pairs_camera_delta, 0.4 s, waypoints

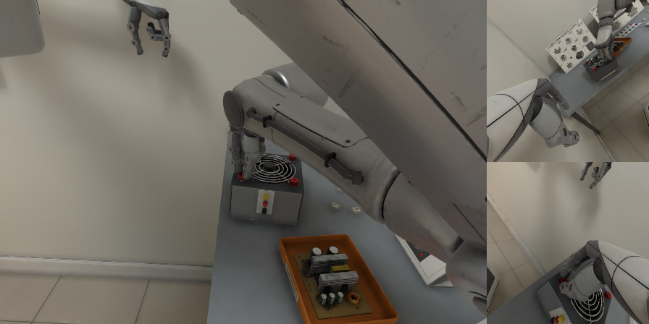R 2 16 622, -8 84 54, -37 -52 77, 8, tips 16 37 134, 26 63 135, 7 60 134, -12 46 60. L -236 -289 793, -7 86 50, -99 -10 5, 31, tips 13 -18 134, 16 -84 136, 7 -47 80, -11 -43 71. Base. Camera 438, 7 -86 -50

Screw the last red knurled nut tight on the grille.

R: position x=-1 y=-1 z=+0 rotation rx=+0.4 ry=-5.6 rz=-3.0 grip=-2 thumb thumb_x=+0 thumb_y=+1 thumb_z=-1 index index_x=+0 index_y=+0 index_z=-1 middle middle_x=+0 middle_y=-1 middle_z=-1 ring ring_x=+0 ring_y=+0 ring_z=+0 | L: position x=+0 y=+0 z=+0 rotation rx=+0.0 ry=+0.0 rz=+0.2 grip=-1 thumb thumb_x=+0 thumb_y=+0 thumb_z=+0 index index_x=+0 index_y=+0 index_z=+0 middle middle_x=+0 middle_y=+0 middle_z=+0 ring ring_x=+0 ring_y=+0 ring_z=-1 | base forward=+0 left=+0 turn_left=+0.0
